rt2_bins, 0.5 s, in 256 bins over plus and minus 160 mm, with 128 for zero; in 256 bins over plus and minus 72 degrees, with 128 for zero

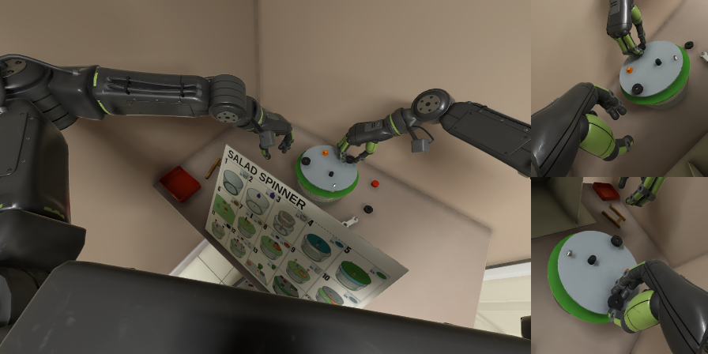R 508 -192 141, 0 -1 -100, 17 98 -1, 19, tips 15 31 124, 24 65 125, 6 64 125, -10 40 60, -21 39 55. L 452 36 197, 1 0 -100, -67 74 -1, 34, tips 15 -23 124, 23 -71 125, 6 -71 125, -10 -40 66, -21 -39 60. Base. Head 9 56. Camera 94 10 604, 55 8 -83, 15 -99 0

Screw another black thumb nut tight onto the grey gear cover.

0 127 128 129 128 128 60 245 128 130 127 128 127 128 128 127 128 128 129 126 127 129 126 128 128 128 128 128 128 165 128 128 128 128 128 128 128 128 128 128 128 128 128 128 128 128 128 128 128 128
